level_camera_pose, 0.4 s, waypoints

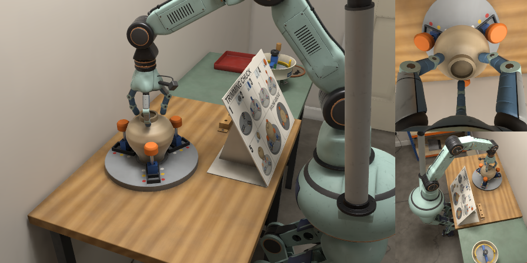R -145 589 1047, 0 100 0, -86 0 -51, 74, tips 0 -44 147, 39 23 147, -39 23 147. Base. Camera 766, 0 53 85, 100 0 0
R464647512500600500414500449074t500500500i500500500m500500500 B500500500

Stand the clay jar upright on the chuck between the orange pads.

R465638511500600500414500449095t500489500i509505500m491505500
